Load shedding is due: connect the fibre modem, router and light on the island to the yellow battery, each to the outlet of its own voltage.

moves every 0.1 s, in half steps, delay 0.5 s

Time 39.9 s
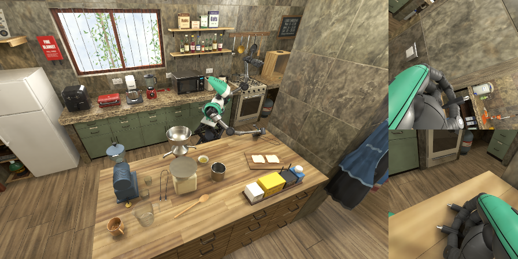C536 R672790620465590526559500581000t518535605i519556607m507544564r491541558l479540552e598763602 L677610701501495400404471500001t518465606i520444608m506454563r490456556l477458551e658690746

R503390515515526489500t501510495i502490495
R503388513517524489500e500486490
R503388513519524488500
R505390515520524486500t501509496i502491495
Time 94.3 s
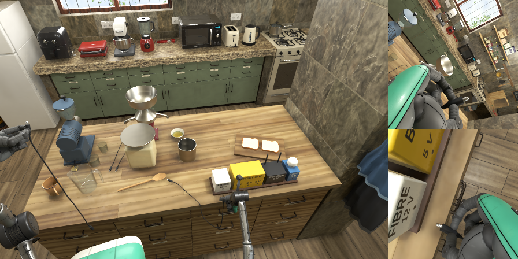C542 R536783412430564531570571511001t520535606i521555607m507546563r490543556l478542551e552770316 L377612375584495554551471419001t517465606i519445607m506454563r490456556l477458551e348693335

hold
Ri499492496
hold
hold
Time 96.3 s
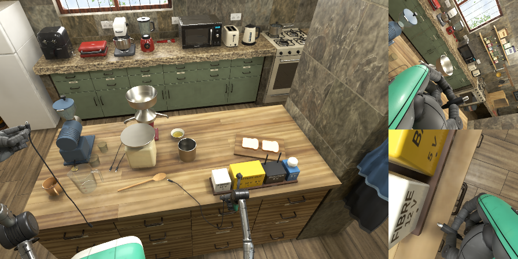C542 R537784415429566527570571510001t520535606i519556608m507546563r490543556l478542551e553767321 L377612375584495554551471419001t517465606i519444608m506454563r490456556l477458551e348693335

R498500512496498498500
R498500510
R496498510l500499500
R498498508
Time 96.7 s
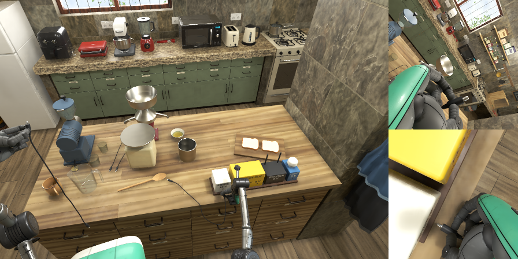C542 R539784421429570510570571508001t519535606i519556608m507546563r490543556l478542551e550760333 L377612375584495554551471419001t517465606i519444608m506454563r490456556l477458551e348693335

R500500506506506502500t500503499m500499500
R502498502512510502500
R502498500514514502500t501504498i501495498
R502496502512514502500t501503498i501496498
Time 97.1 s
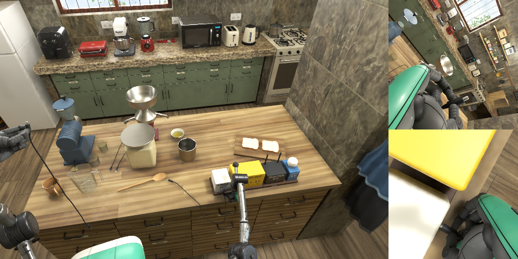C542 R538784423429570508571570507001t519535606i519556608m507546563r490543556l478542551e549759336 L377612375584495554551471419001t517465606i519444608m506454563r490456556l477458551e348693335

R500498502508508502500e510502484
hold
Rt500505498i501495497
Rt500506498i501494497
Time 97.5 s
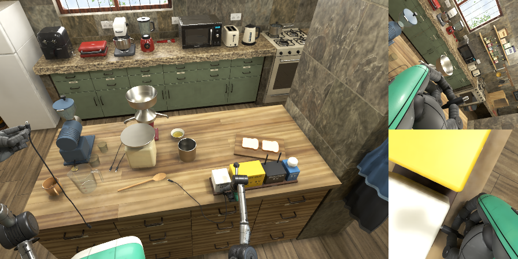C542 R539783424430569517571570508001t519535606i519556608m507545563r490543556l478541551e550761333 L377612375584495554551471419001t517465606i519444608m506454563r490456556l477458551e348693335

Rt500507497i501493496
Ri501492496
Rt501508496i502491495
hold
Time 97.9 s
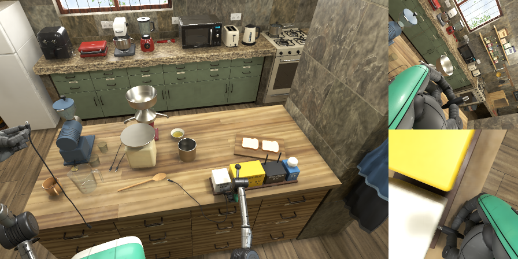C542 R539783424430568522570571508001t519535606i519556608m507545563r490543556l478541551e551761331 L377612375584495554551471419001t517465606i519444608m506454563r490456556l477458551e348693335

Rt501511494i503488493
R500498502t502517490i504483488m500500501
R500498504
R498498508t501515491i503485490m500501500
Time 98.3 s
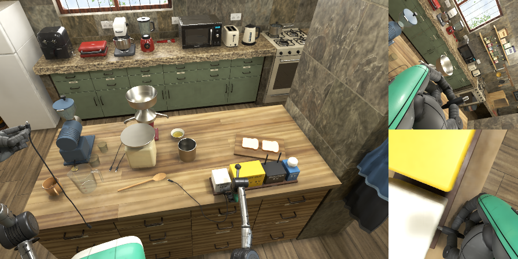C542 R539783424430568522570571508001t518535606i518556608m507545563r490543556l478541551e551761331 L377612375584495554551471419001t517465606i519444608m506454563r490456556l477458551e348693335

R498500510t502517490i504483489
R496500512t502519489i504481487m500500499
R494500514t503519488i504480486
R494500516
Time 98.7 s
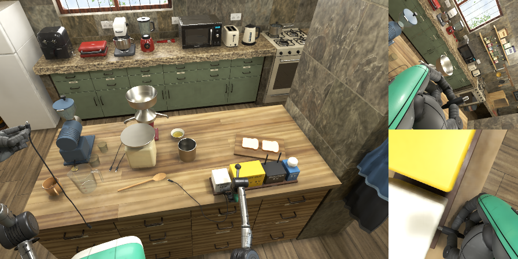C542 R539783424430568522570571508000t518535606i518556608m507545563r490543556l478541551e551761331 L377612375584495554551471419001t517465606i519444608m506454563r490456556l477458551e349693335

R494500516
Rt506520488i505478484
hold
hold
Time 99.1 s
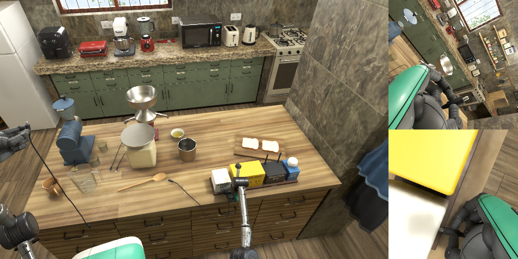C542 R539783425430568522571570507000t515536605i519557609m507545563r490543556l478541551e550761333 L377612374584495554551471419001t517465606i519444608m506454563r490456556l477458551e349693335

hold
hold
hold
hold
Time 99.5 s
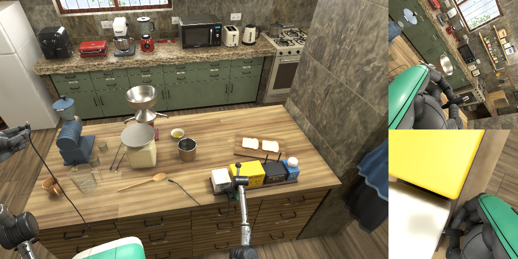C542 R539783426430568522571570507000t515536605i518557609m507545562r490543556l478541551e550761334 L377612374584495554551471419001t517465606i519444608m506454563r490456556l477458551e349693335

R492502504
R490500502
R490500502
R492498502
